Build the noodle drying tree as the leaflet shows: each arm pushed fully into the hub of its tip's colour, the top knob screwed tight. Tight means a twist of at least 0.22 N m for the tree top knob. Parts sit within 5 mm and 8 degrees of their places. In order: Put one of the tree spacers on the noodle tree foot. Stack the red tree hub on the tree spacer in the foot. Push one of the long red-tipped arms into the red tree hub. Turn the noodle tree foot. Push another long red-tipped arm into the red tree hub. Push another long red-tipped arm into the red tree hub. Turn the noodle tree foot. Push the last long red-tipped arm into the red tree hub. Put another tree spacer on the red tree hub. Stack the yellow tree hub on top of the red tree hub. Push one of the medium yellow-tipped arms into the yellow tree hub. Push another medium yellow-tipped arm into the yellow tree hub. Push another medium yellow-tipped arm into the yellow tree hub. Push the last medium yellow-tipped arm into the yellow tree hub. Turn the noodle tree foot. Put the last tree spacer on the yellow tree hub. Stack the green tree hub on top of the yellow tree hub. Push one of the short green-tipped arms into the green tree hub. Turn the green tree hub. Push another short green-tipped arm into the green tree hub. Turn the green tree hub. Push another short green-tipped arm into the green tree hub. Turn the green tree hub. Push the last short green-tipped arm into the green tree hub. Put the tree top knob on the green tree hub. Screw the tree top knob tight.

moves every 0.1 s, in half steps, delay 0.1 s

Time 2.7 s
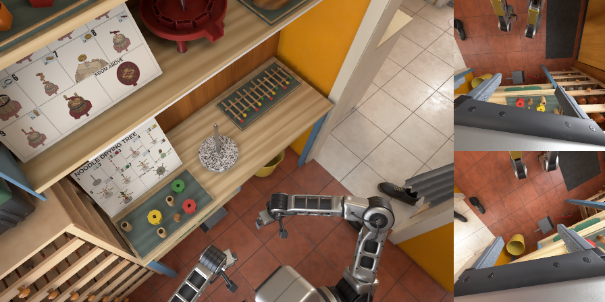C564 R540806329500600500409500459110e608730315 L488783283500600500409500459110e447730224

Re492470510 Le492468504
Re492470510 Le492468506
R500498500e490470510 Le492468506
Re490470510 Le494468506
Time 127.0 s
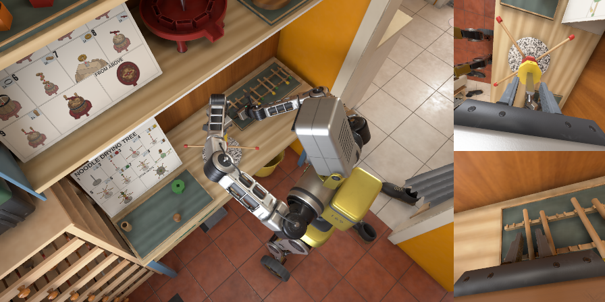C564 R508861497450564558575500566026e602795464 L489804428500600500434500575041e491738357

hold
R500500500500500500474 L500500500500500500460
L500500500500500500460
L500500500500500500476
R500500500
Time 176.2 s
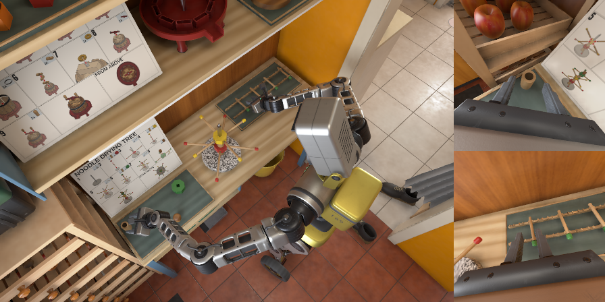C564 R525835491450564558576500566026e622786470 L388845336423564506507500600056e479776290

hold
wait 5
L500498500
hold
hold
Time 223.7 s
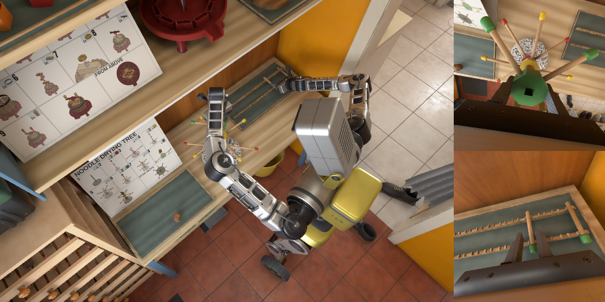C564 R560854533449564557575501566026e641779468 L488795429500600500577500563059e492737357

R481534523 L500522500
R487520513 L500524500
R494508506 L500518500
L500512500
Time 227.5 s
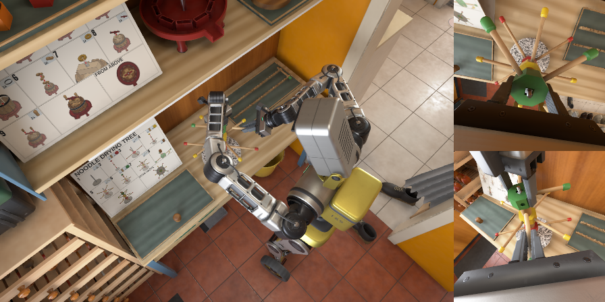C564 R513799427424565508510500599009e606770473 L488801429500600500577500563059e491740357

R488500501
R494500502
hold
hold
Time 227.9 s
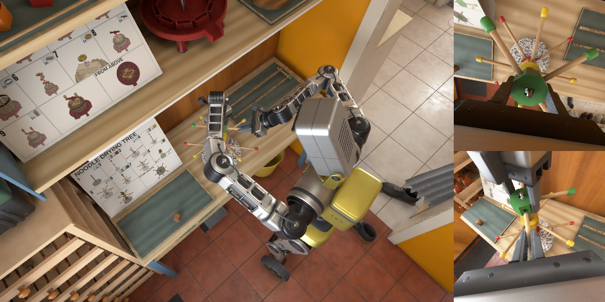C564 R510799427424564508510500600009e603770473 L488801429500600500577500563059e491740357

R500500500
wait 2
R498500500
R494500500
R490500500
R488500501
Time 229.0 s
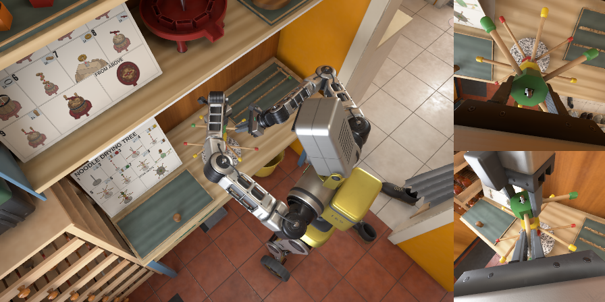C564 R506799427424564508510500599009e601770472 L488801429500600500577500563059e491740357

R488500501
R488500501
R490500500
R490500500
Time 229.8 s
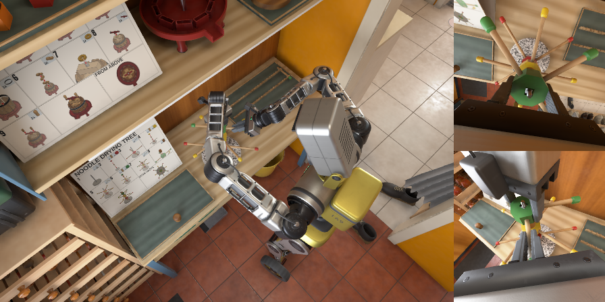C564 R503799427424564508510500600009e598770471 L488800429499600500577500563059e491740357

hold
R498500500500500500500
hold
hold
hold
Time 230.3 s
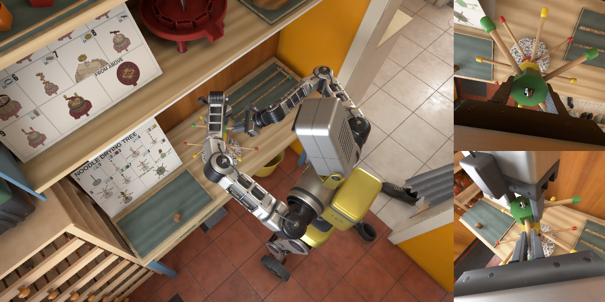C564 R503799427424564508510500600009e598770472 L488800429500600500577500563059e491740357

R500500500 L500498500
hold
hold
hold
R500500500500500500517
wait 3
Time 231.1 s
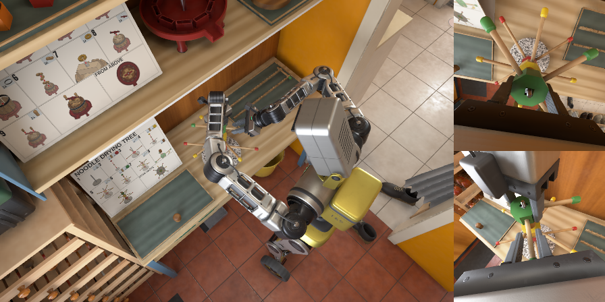C564 R503798427424564508510500600026e598770472 L488800429500600500577500563059e491740357

hold
R500490500
R502478500
R510466510500502500500
R521460525498504500500
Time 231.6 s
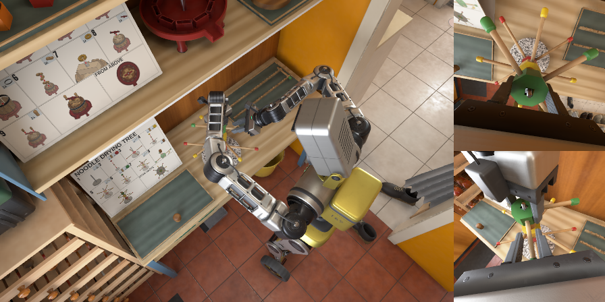C564 R504795428424564508510500600026e599768472 L488800429500600500577500563059e491740357

R526464553500508500500
R530476579500512500500
R531488603500516500500
R531500617500518500500
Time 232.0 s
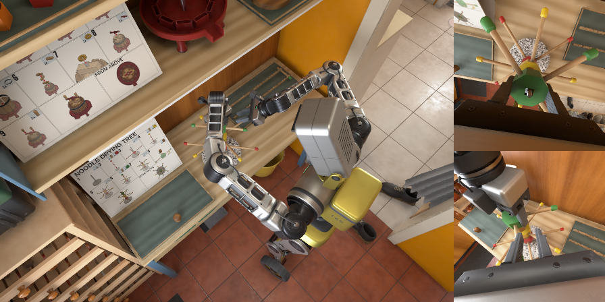C564 R509789441424564513517500599026e612764474 L488800429500600500577500563059e491740357

R536514618500518500500 L500496500
R541522616500518502500 L500492500
R547532612500520502500 L500480500
R553538608500520500500 L500470500
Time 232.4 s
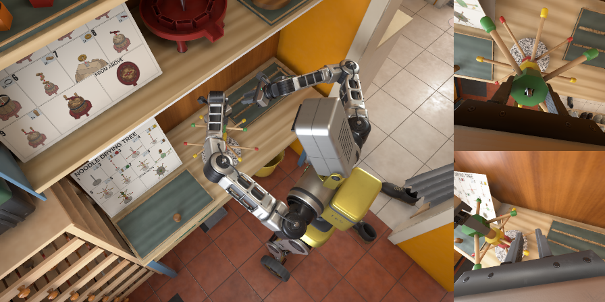C564 R516791464426564522529500596026e625765474 L488800429500600500577500563059e491740357

R557544605500520500500 L500468500500492500500
R561546603502520500500 L500472500500482500500
R563550599502520500500 L500482500500466500500
R564554595500520500500 L498492500500452500500
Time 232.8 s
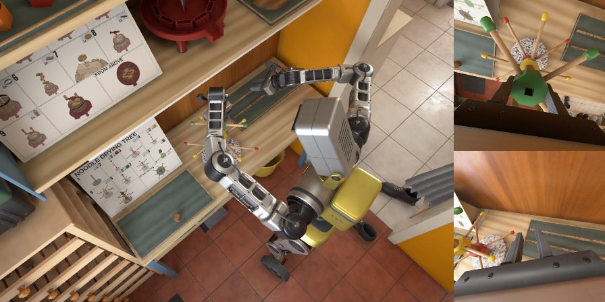C564 R530802490431563534545500589026e642766470 L488793429500600500571500571059e492736357

R566556593500520500500 L498498500500444500500
R568558591500520500500 L500498500500440500500
R572562587502520498500 L502500500500438500500
R574564581504520496494 L500500500500438500500
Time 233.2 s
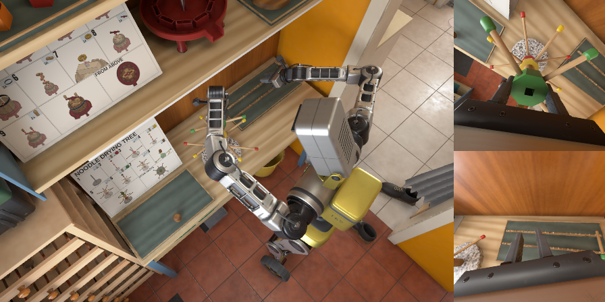C564 R543813508436564543556500583026e647767468 L488792429500600500540500592059e492735357

R578564574508518494500 L500500500500438500500
R583566570510516492500 L500498500500438498500
R589568564511516487500 L500500500500438498500
R589570560515514483500 L500500500500438500500
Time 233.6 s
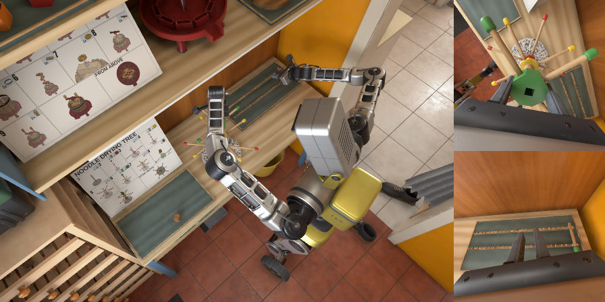C564 R560827525445564554566494574020e651768466 L488792429500600500493500600059e493734357

R583566554515512483500 L502500500500440500500
R576558549513512487500 L500500500500442500500
R556542535510510492500 L500498500500454500500
R535526520506506494500 L500498500500468500500
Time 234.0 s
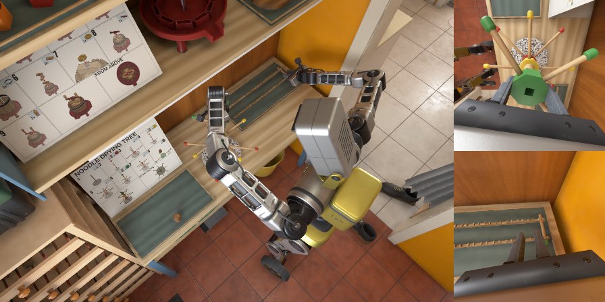C564 R578841538458563566572479566020e652770465 L488792429500600500450500586059e494733357

R519512511 L500500498500482500500
R508506506502502498500
hold
L500498502500500500500
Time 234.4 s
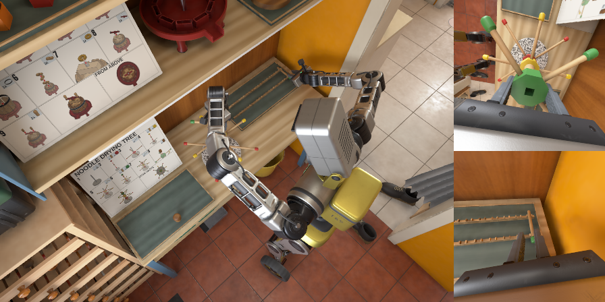C564 R583845541462562569573475563020e652772465 L488792429500600500437500577059e494732357

R500500500
L500500500
hold
hold
hold
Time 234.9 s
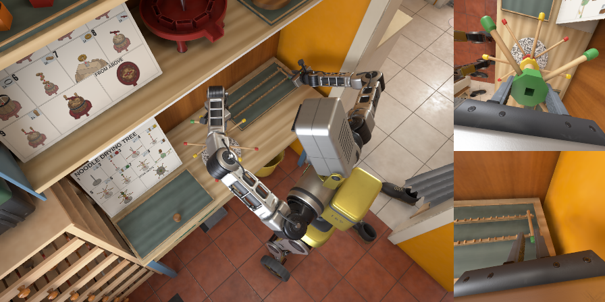C564 R583845541462562569573474563020e651772465 L488792429500600500437500577059e494732357

R496510508 L500502500
R493522520e474512511 L500506500
R486536535 L500510500e502498504
R480544545 L500512500
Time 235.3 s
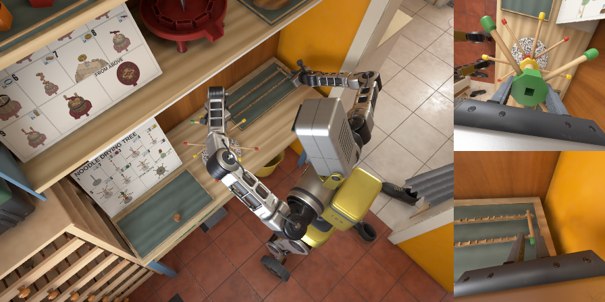C564 R582849544462562569573474563020e649773467 L488793429500600500437500577059e494733357

R480550543 L500516500
R484544539 L500524500
R487530529 L500524500
R493518516 L500520500
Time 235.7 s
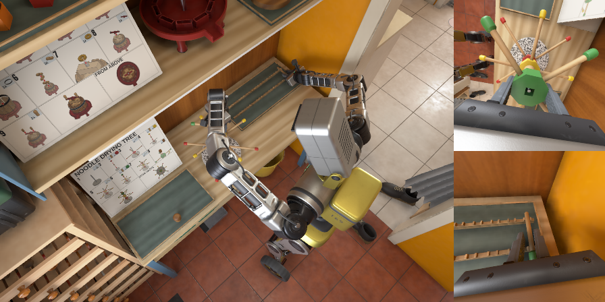C564 R578859553462562569573474563020e636781469 L488797429500600500437500577059e494733357

R498510508 L500516500
R500504502 L500512500
hold
L500502498
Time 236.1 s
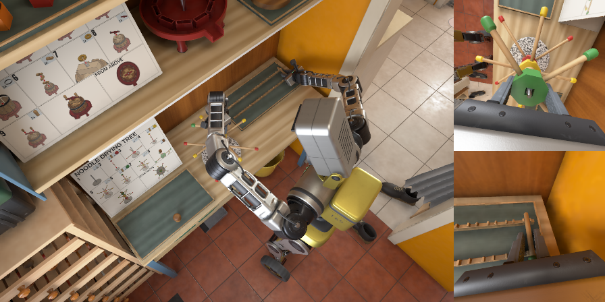C564 R577860555462562569573474563020e632784469 L488801429500600500437500577059e493735358

hold
R500500500500500500480
hold
hold
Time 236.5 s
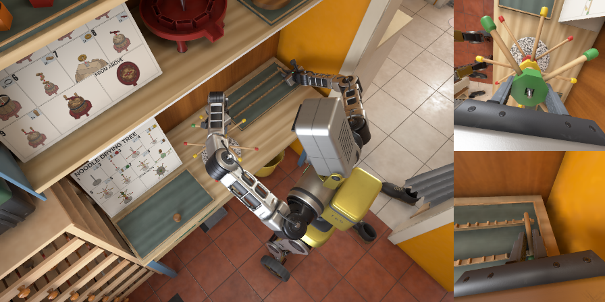C564 R577860554462562569573474563008e632784469 L488801429500600500437500577059e493735357

hold
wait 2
R500488500
R498476496
R491464482496498502500
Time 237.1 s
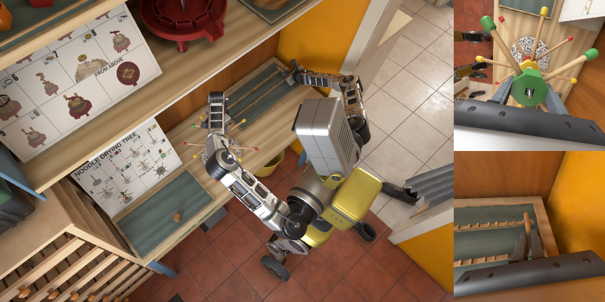C564 R577859555462562569573474563008e633783470 L488801429500600500437500577059e493735357

R478456463492494506500
R465454440490490510500
R452456418487488515500
R444458407485486517500
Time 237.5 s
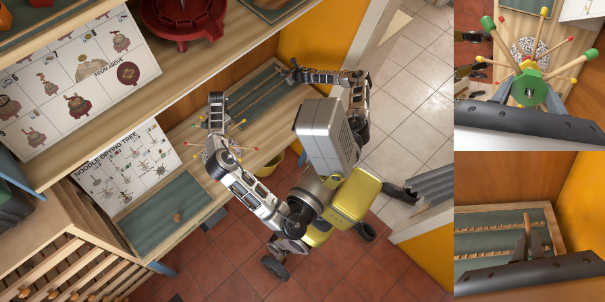C564 R572849544455563563571482568008e640775470 L488801429500600500437500577059e493735357

R439462399485484517500
R439462395487482515500
R443458395490482510500
R447456394492482506500
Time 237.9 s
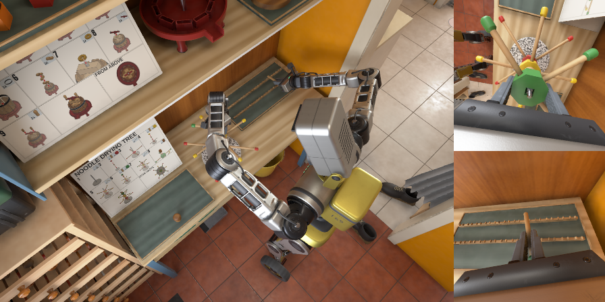C564 R559840522442564551563497577008e647770468 L488801429500600500437500577059e493735357

R451456394496482502500
R453454394498480500500
R455454394500480500500
R455454394500480500500
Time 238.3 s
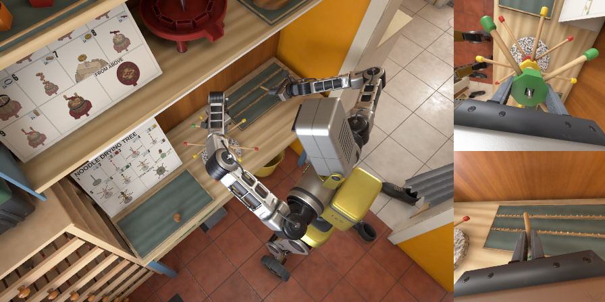C564 R549830499434564540552500585008e651767466 L488801429500600500437500577059e493735357

R453454396500480500500
R453454396498480500500
R455454394498482500500
R455452394500482500500
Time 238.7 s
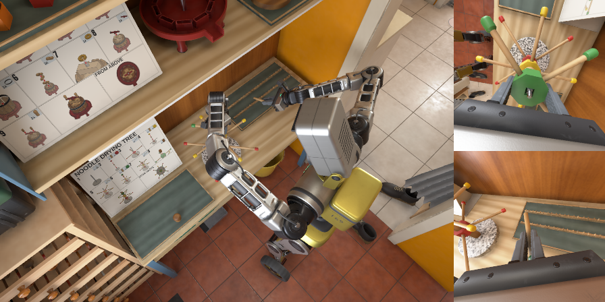C564 R538819472429564529538500593008e647767468 L488801429500600500437500577059e493735357

R455454396500482500500
R455454396500480500500
R455454394498480500500
R455454394500482500500
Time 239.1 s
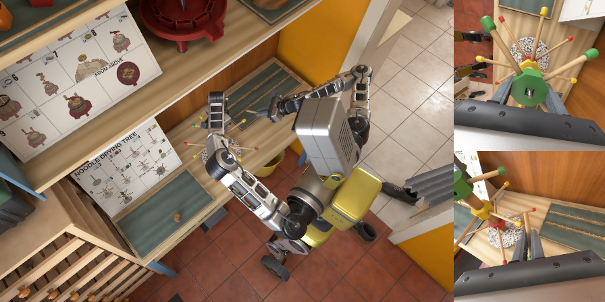C564 R530810452426564520526500597008e638769471 L488801429500600500437500577059e493735357

R455456398500482500500e407494516
R454460412500484500500
R453468428500486500500
R452478454498490500500
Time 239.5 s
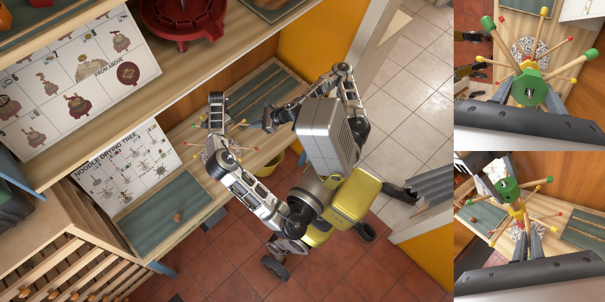C564 R521801431424564510513500599008e618768474 L488801429500600500437500577059e493735357

R453488478
R466494494500498500500
R480498499
R490500500
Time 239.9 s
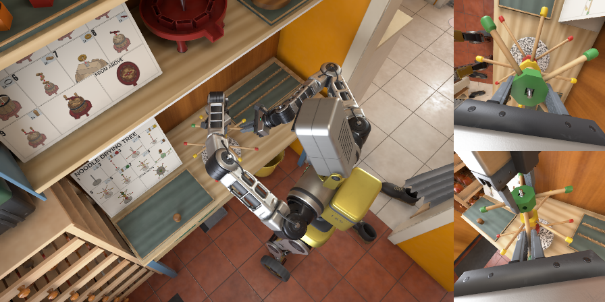C564 R512798427424564507510500600008e605767473 L488801429500600500437500577059e493735357

R494500500
hold
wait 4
R498502500
R492502500
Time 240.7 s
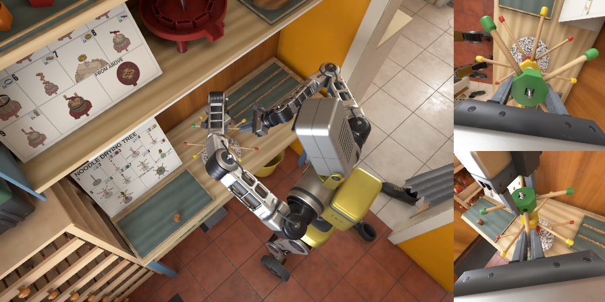C564 R511798427424564507510500600008e604767473 L488801429500600500437500577059e493735357

R490502500500502500500
R490500500
R488500501
R488500501
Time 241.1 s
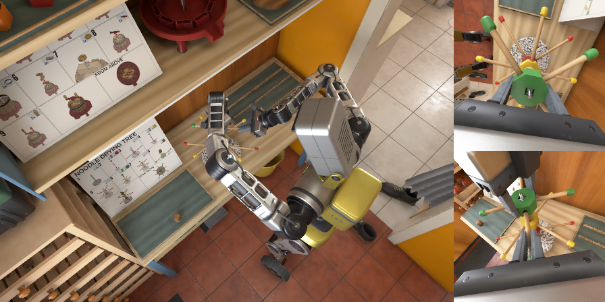C564 R509798427424564508511500599008e602767473 L488801429500600500437500577059e493735357

R488500501
R488500501
R488500501
R488500501
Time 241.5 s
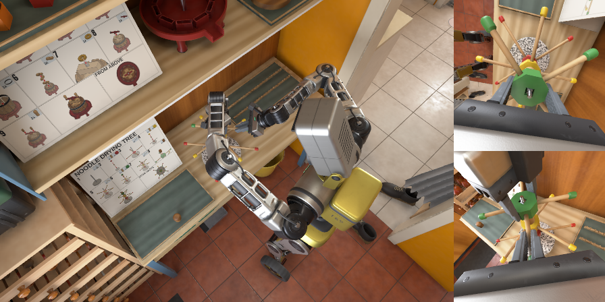C564 R506798427424564508511500599008e600767472 L488801429500600500437500577059e493735357

R490500500
R490500502
R488500503
hold
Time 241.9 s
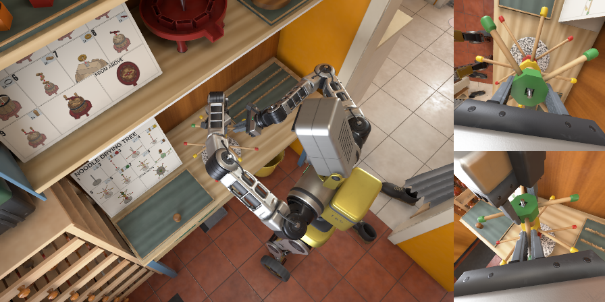C564 R504798427424564508511500599008e599767472 L488801429500600500437500577059e493735357

R492500500
hold
hold
R498500500500500500500
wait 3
R500500500 L498500500
hold
hold
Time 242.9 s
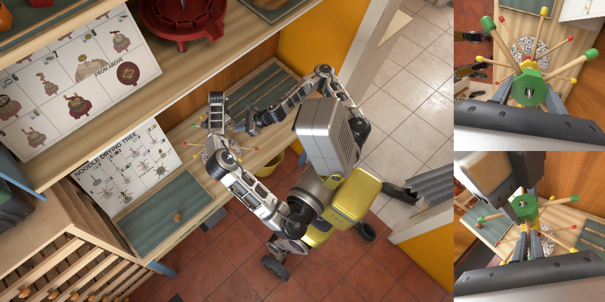C564 R504798427424565508511500599008e599767472 L488801429500600500437500577059e493735357

hold
R500500500500500500518
hold
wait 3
R500490500
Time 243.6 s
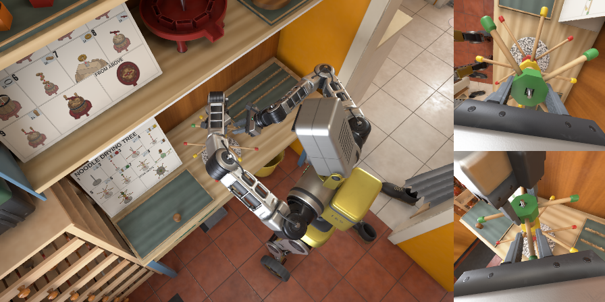C564 R504798427424565508511500599026e599767472 L488801429500600500437500577059e493735357

R502480500
R520468505500498498500
R541460512500498492500 L500500500500500500520
R567464527499500482500
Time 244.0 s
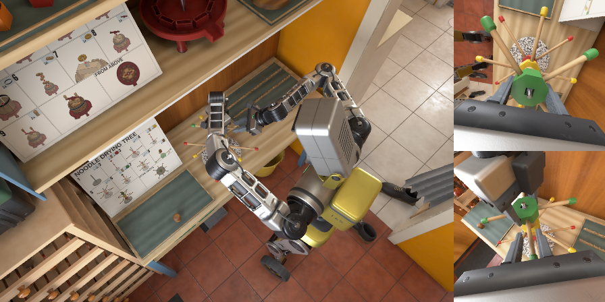C564 R507793428425566507510500599026e602763473 L488801429500600500437500577059e493735357

R588476538497500472500
R598488546497500468500
R598496549496500466500
R576502539497500472500
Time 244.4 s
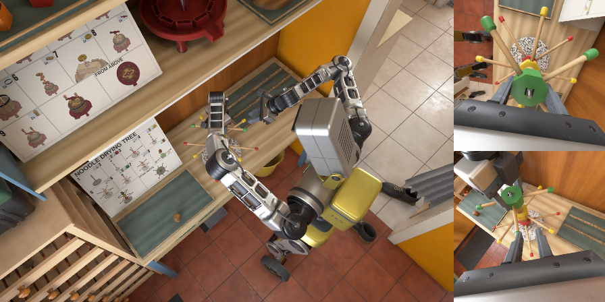C564 R524788435437577507510500599026e615758475 L488801429500600500437500577064e493735357

R549502526497500482500 L500496500
R527502515499500488500 L500482500
R514500507500500494500 L500464500
R506500504 L500448500
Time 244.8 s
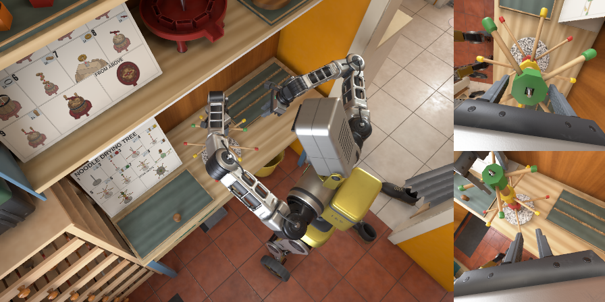C564 R536789442449586505510500599026e625756474 L488799429500600500437500577079e493734357

L500438498
L491446484500504500500
L478462467500510500500
L463484444500516500500
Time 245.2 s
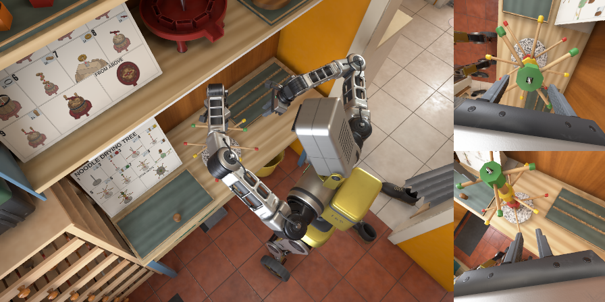C564 R537788442450586505510500599026e626756474 L487787427500600500438500578079e494729355

L450502422500522500500
L444520409498526500500
L442534405498528500500
L444546407500528500500
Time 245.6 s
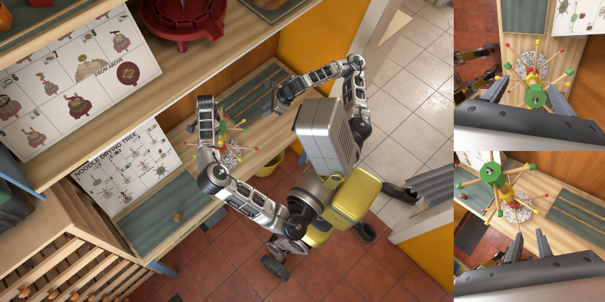C564 R536788442450586505510500599026e626756474 L478787412500600500451500587079e486728340

L444554409500526500500
L444560411498526500500
L446564412498526500500e481530427
L448568414500524500500e485532429
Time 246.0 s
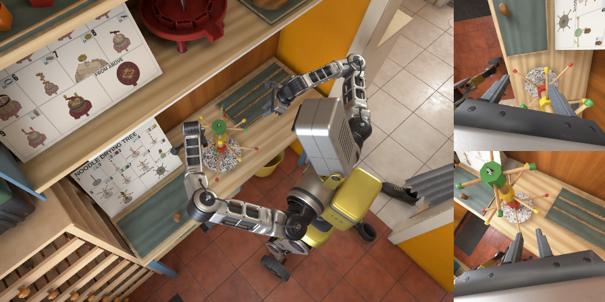C564 R536788442450586505510500599026e626756474 L465798391500600500470500595079e479734321

R500500500 L448572416500524500500e489536432
L448576418500524500500
L450576420500522500480
L452580424500522500500
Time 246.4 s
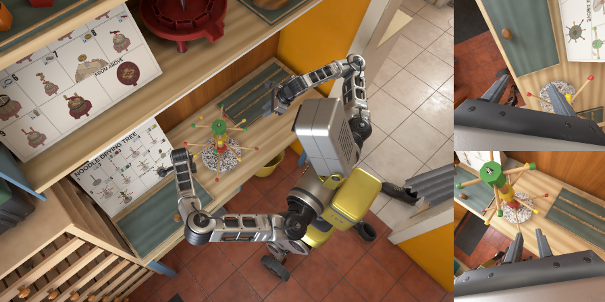C564 R536789442450586505510500599026e626756474 L454814373500600500488500599079e476742306

L455586428500522500500
L457590430498520502500e498554466
L459590434500518502500e499552474
L465586444500516500500
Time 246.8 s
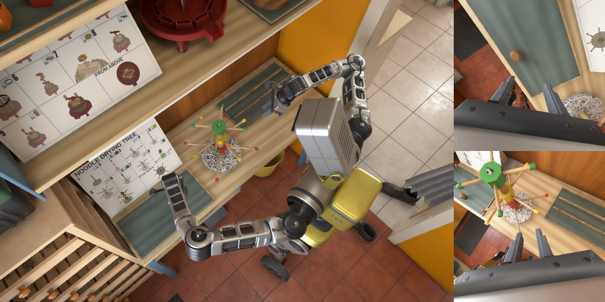C564 R536789442450586505510500599026e626756474 L443835355500600500506500600059e476755295

L474576457500512500500
L485554475500508502500
L491532486500504502500
L496516494
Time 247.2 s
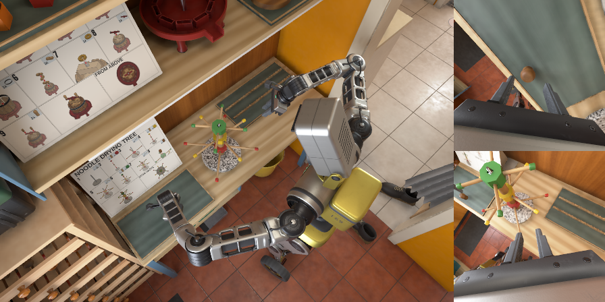C564 R536789442450586505510500599026e626756474 L438850346500600500515500599059e476760295

L498508498
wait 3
L500500502
hold
hold
